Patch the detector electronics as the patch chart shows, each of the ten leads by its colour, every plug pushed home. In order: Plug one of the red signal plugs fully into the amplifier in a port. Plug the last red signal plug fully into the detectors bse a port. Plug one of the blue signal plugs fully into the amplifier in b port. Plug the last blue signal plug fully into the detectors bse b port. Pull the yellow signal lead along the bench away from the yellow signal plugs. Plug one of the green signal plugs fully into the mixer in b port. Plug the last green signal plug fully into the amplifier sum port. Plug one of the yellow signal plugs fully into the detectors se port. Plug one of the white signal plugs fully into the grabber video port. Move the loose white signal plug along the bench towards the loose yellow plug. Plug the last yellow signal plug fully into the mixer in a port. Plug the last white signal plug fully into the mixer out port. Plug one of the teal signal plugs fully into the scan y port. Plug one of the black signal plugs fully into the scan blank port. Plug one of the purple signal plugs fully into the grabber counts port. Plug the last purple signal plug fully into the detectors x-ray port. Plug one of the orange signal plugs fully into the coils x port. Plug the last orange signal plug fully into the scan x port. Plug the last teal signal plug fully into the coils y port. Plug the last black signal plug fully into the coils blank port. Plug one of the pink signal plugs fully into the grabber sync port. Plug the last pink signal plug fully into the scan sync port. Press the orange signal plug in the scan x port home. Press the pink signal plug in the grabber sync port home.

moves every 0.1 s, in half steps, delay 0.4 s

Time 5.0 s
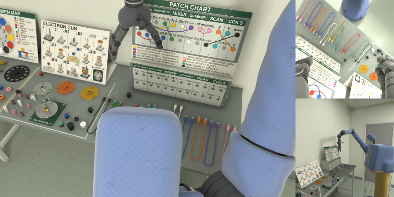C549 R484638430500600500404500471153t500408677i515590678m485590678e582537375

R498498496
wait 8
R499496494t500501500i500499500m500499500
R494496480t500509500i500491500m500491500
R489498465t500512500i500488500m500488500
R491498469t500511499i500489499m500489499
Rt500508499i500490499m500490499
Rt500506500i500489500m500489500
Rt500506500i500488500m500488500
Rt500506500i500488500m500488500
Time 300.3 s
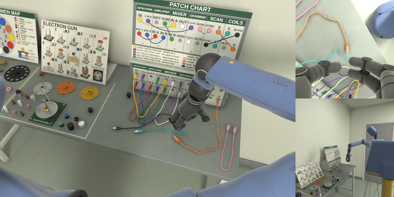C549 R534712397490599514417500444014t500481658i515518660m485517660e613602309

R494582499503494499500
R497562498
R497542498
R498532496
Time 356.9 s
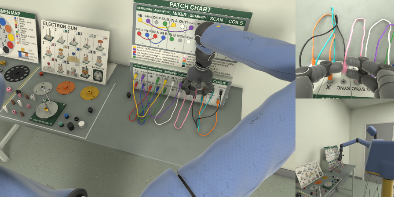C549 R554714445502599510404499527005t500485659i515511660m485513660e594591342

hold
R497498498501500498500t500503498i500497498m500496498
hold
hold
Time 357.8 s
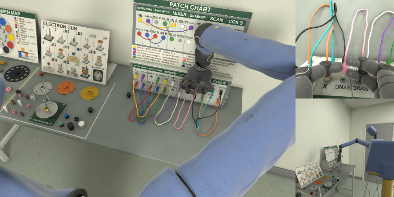C549 R554717448503599511404500527005t500485659i515511660m485513660e593592344

hold
hold
R500498504497496501500t500504498i500497498m500495498
R503496511494492501500m500496498
R503496514
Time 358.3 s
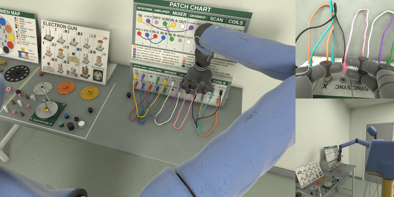C549 R555717448503599511404500527005t500485659i515511660m485513660e593592344

R502498513t500505498m500495498
R502498513t500504498m500496498
R502498515m500495498
R502498515t500505497
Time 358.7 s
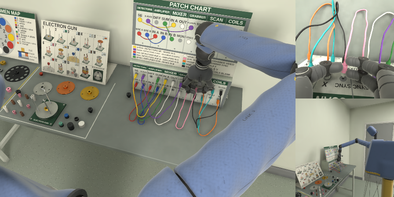C549 R555716450502600509403499523005t500485659i515511660m485513660e591592346

R500498514i500496498
R500498512i500496498
R500498512
hold
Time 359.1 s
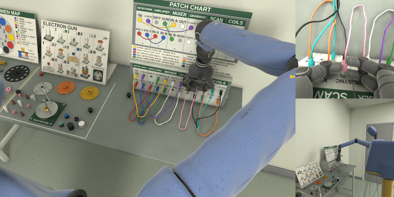C549 R556716451502600509403500523005t500485659i515511660m485513661e590593348

hold
R499498506t500504498i500497499m500496498
R498498503503500499500t500501499i500499499m500499499
R496498495513502498500t500499500i500501500m500501500e519504477
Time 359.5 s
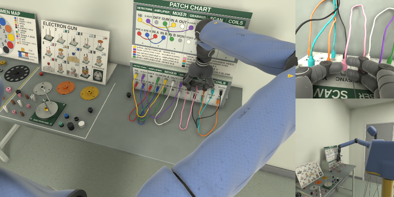C549 R556716452502600508403500523005t500485659i515511660m485513661e589593349

R494498487521506497500t500498500i500502500m500502500
R491498473524508496500t500496500i500504500m500504500
R486500465521508497500t500496500i500504500m500504500
R483498475t500497500i500504500
R484496492504502500500t500499500i500503500
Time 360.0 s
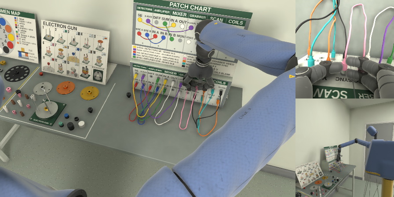C549 R556716452503599514403500524006t500484658i515511660m485514661e593593344

R488498509
R496500514t500501500
R500498514
R502496513
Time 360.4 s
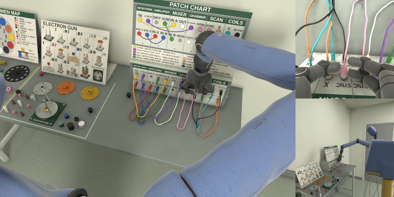C549 R554716448506597525404499528014t500480658i515516660m485518661e598594338

R499496516e495500508
R499496516e495500508
R498496511e496500507
Rt500500502
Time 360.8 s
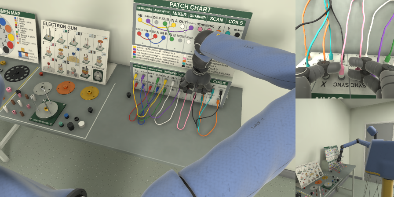C549 R554717449506597525404499529015t500481658i515517660m485518660e597595339

hold
hold
R499494494t500500502
R498490480
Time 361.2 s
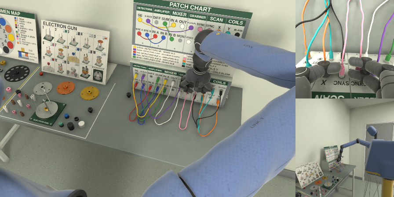C549 R554717450506597525404499529014t500481657i515517660m485518660e596594340

R500472474
R497448479t500500499
R491428485e500466486
R479426489
R459428505499500497500
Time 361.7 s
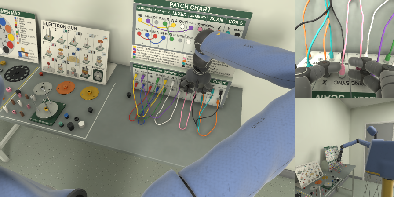C549 R554716448506597525404499529014t500481660i515517660m485518660e598593337

R439436519
R424448531e457470551
R421458536e451472556
R431468532498502499500
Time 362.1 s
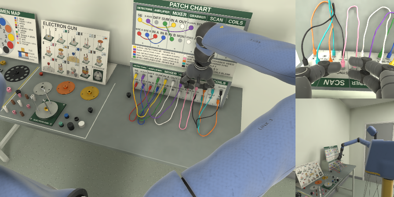C549 R552704446506596526404498529014t500481659i515517660m485518660e598587334

R443476523
R468486510
R486492503
hold
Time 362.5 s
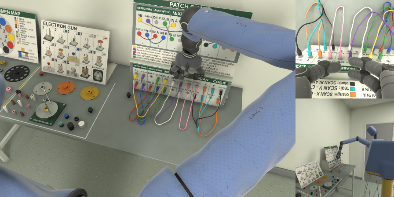C549 R539693452507597525404499529014t500481659i515517660m485518660e590580343

hold
hold
hold
hold
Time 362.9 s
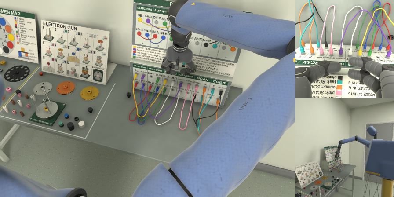C549 R531690455507597524405500530014t500481659i515517660m485518660e585578348

hold
hold
R499500478
R507506462497498501500
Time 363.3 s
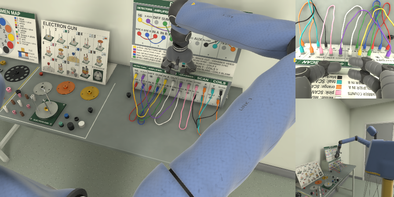C549 R531690455507597524404500530014t500481659i515517660m485518660e585578348

R537520455496498502500
R569534461495500504500e546530453
R586540471495500504500e543532454
R591540479495500504500e538532458
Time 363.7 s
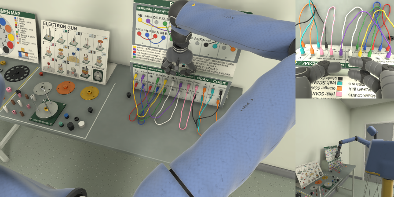C549 R532691451507597524404500529014t500481659i515517660m485518660e587579346

R592542482495500504500e535536463
R582540485496500502500e530534467
R562538487496500502500e520528479
R536530492
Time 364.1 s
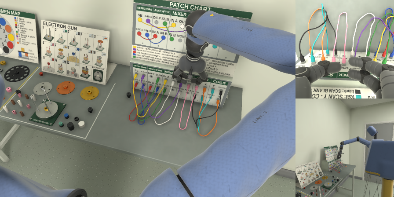C549 R549699445504598521404498529014t500481659i515517660m485518660e596584336

R514512497
R501502498500500500500
hold
hold
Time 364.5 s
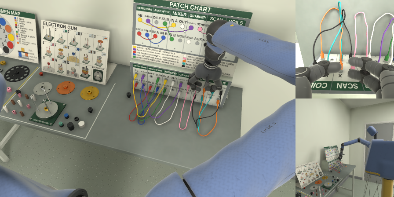C549 R562707443502598518404497529014t500481659i515517660m485518660e600589332

R501516506509500494500
R504534512515500491500
R502538508511500493500
R497530505507500497500
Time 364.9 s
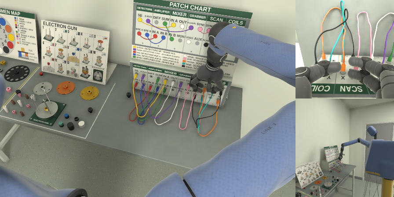C549 R563708443502598518404496529014t500481659i515517660m485518660e601590331

R491516504
R485506505
R491498511
R498498515
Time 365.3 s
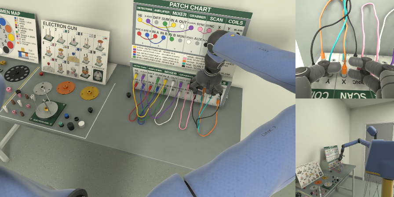C549 R564715445506597525404499528014t500481659i515517660m485518660e602594331

R502498513
R500496507
R500496507
R501496510
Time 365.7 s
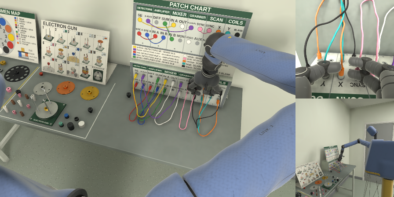C549 R563717447506597525404499528014t500481659i515517660m485517660e601595333

hold
R498496511t500499502
hold
hold
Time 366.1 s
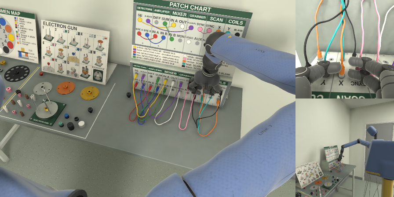C549 R564717447506597525404499529014t500482657i515517660m485518660e601595333

R499494494e503494492
R499488478t500499503
R500472474
R498454477t500500499
R488456478497500501500
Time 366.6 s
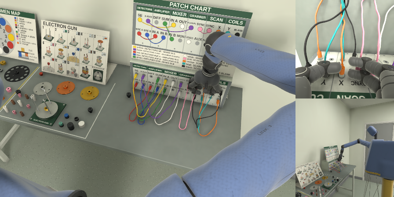C549 R564717447506597525404499529014t500482657i515517660m485518660e600595334

R474470477494500501500
R453482492493500503500
R435484514493500503500e473488544
R426488527493500503500e463488559
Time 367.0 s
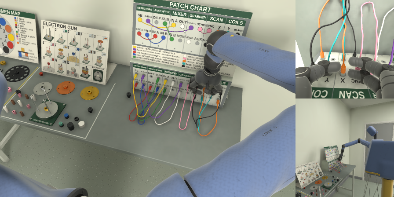C549 R564712444506596526404498528015t500481660i515517660m485518660e602592329

R431492532493500503500e462494561
R447500524493500503500
R468508513
R485506505499500502500
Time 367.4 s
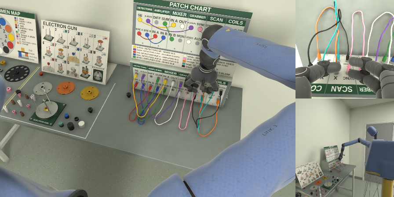C549 R555707443504597522404498528015t500481658i515517660m485518660e600589332

R494498501499500502500
hold
R497496498
R497500501503500499500
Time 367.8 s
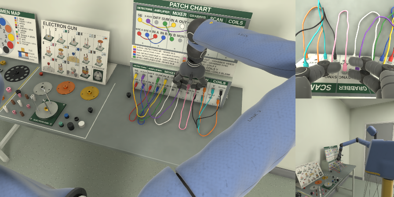C549 R544708448503598518404497529015t500481658i515517660m485518660e593589343

R500516507510500495500
R502532513515500491500
R500538512511500493500
R497530505
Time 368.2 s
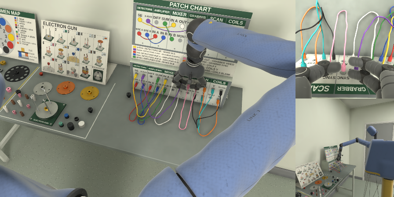C549 R544708448502598518404497529015t500481658i515517660m485518660e593589343

R491516504
R488506504
R492500509
R499498513e495504508
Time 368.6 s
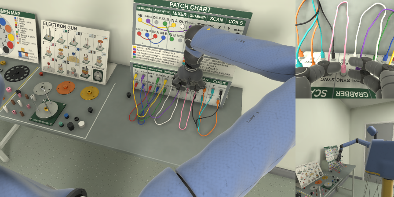C549 R544715451506597524404499529015t500481658i515517660m485518660e594593344

R502498513e492498509
R499498509e496504507
R499496509e497504505
R500496512t500501501
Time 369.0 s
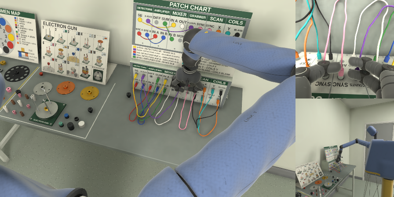C549 R543716452506597525404499529015t500481658i515517660m485517660e592594345

hold
hold
Rt500500502
R498496503
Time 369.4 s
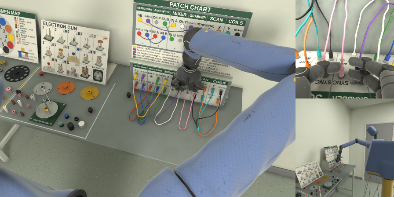C549 R544716453506597525404499529014t500481658i515517660m485518660e592593346

R498494487
R498482477
R499460476
R494434482t500500499
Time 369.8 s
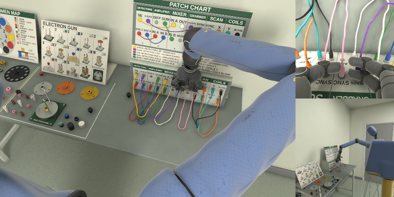C549 R544716453506597525404499529014t500481658i515517660m485518660e592593346

R487422487e498462487
R469418500e483454504
R450418516499500497500e469454523
R441430527
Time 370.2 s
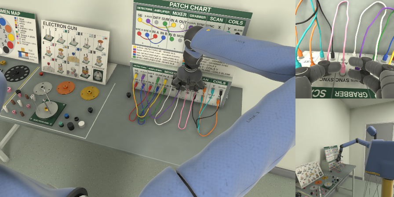C549 R544709450506597525404499529014t500481659i515517660m485518660e594590341

R446448530
R463468522498502499500
R480484509
hold
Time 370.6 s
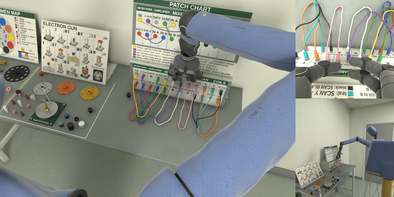C549 R536694452507596526404499529014t500481659i515517660m485518660e589580344

hold
R491486476t500496500i500504500m500504499
R482474453t500487501i500513500m500512499
R477462431t500481504i500521506m500520506e520482463
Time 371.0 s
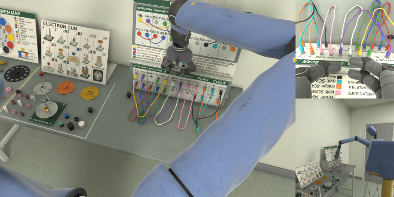C549 R531690455508597525404500530014t500481659i515517660m485518660e585578348

R474458418t500483508i500519509m500518509e522478457
R471454411m500512508e521476454
R471456411e520478456
R470454413t500499501e518476457
